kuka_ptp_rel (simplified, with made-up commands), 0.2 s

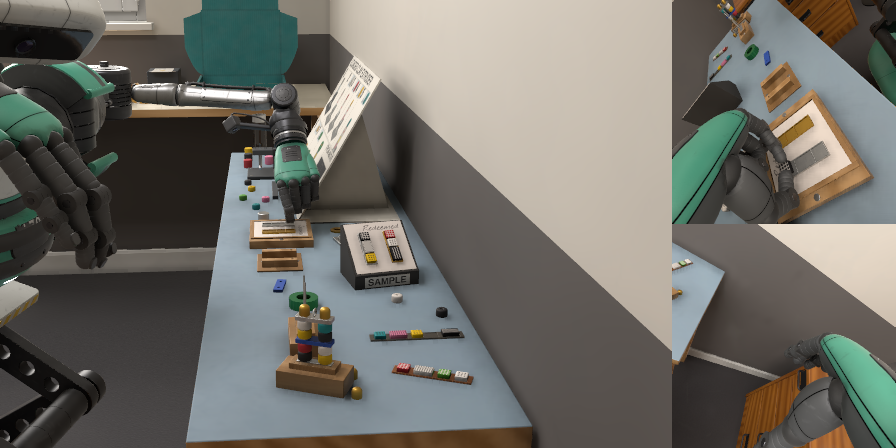R joints 71 128 -22 130 119 -69 21, 374 -357 1055, 0 0 -100, 100 0 0, 96, tips 15 -12 123, 21 106 124, 4 106 125, -13 107 122, -28 104 102. L joints 104 108 -91 104 126 -77 -85, 380 464 822, 8 2 -100, -28 96 0, 3, tips 17 -33 107, 18 -58 108, 7 -45 63, -11 -42 56, -22 -42 51. Torso joints 132. Base. Camera 705 -895 1249, -17 94 -30, 98 18 0

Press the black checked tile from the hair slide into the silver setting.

R: PTP_REL {A1 -0.10, A2 -0.04, A3 0.06, A4 -0.02, A5 -0.03, A6 0.01, A7 0.03}
L: PTP_REL {A1 -0.30, A2 -0.19, A3 -0.54, A4 -0.19, A5 0.02, A6 0.64, A7 -0.50}
L: GRIP(0.0)
